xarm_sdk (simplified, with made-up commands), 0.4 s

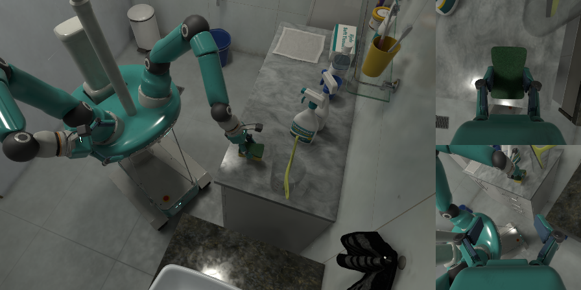R 406 -179 370, 21 80 -56, 84 -44 -32, 96. L 597 207 78, 43 25 -87, 50 -87 0, 52. Camera 942 -273 1044, -40 35 -85, 71 71 -4
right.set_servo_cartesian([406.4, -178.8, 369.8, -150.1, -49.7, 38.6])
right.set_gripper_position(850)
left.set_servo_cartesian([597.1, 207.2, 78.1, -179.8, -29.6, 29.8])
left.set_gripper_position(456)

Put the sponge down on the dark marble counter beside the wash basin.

right.set_servo_cartesian([406.2, -178.8, 369.7, -150.2, -49.7, 38.7])
left.set_servo_cartesian([606.3, 180.5, 79.4, -182.8, -32.1, 24.5])
left.set_gripper_position(441)
